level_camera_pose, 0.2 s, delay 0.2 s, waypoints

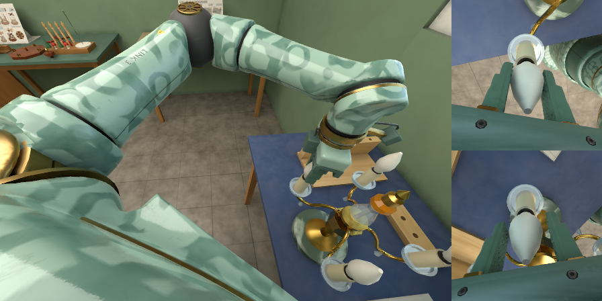R 421 345 33, -1 100 1, -63 -1 -78, 45. L 206 347 206, 3 100 -2, -35 -1 -94, 33. Base. Head 34 52. Camera 628, 0 79 61, 100 0 0
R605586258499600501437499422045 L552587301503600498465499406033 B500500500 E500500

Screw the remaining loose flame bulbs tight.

R605586258499600500519501402045 L552587301502600498406501467000
